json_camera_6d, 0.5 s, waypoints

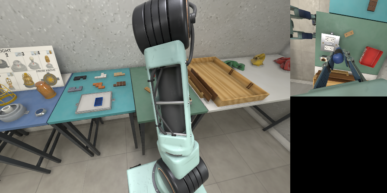R 122 -186 609, -1 72 70, -56 -58 59, 31. Base. Camera 549, 0 -70 -71
{"arm": {"position": [0.122, -0.186, 0.609], "rotation": [-0.826, 0.387, -0.411, -0.564, -0.578, 0.590], "gripper": 0.031}, "base": [0.000, 0.000, 0.000]}

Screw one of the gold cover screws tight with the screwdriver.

{"arm": {"position": [0.129, -0.165, 0.597], "rotation": [-0.491, 0.588, -0.643, -0.871, -0.339, 0.356], "gripper": 0.001}, "base": [0.000, 0.000, 0.000]}
